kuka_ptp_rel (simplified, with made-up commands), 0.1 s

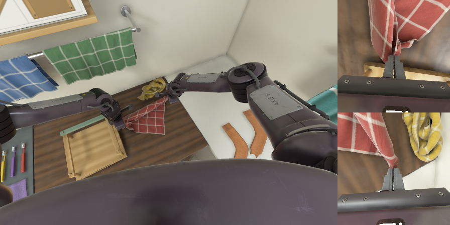R joints 72 12 -120 54 -30 -14 37, 647 -87 833, 46 7 -88, 87 15 47, 2. L joints 71 37 -109 83 -53 -19 63, 490 209 835, 13 4 -99, -93 -33 -14, 2. Torso joints 862. Base. Head -8 60. Camera 123 -8 1556, 49 -7 -87, -14 -99 0

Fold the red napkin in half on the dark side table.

R: PTP_REL {A1 -0.33, A2 -0.52, A3 -0.01, A4 -1.26, A5 0.14, A6 0.57, A7 -0.30}
R: GRIP(3.0)
L: GRIP(3.0)
